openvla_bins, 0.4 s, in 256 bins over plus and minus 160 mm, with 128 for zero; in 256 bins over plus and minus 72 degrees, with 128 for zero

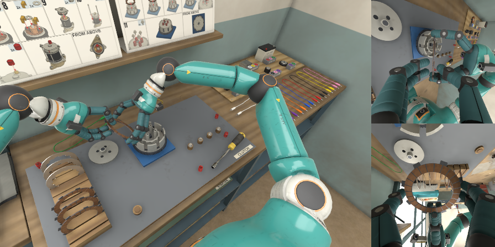R -198 15 641, -63 76 17, 61 61 -50, 106, tips 0 -64 145, 12 59 146, -12 59 147. L -230 8 593, 49 20 85, 62 -76 -17, 14, tips 0 16 145, 12 -15 147, -12 -15 147. Base. Camera 692, 9 -68 -73

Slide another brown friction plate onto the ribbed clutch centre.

131 127 132 131 132 127 184 128 128 128 128 128 128 128 128 128 111 129 110 123 120 121 29 128 128 128 128 128 128 128 128 128 128 128 128
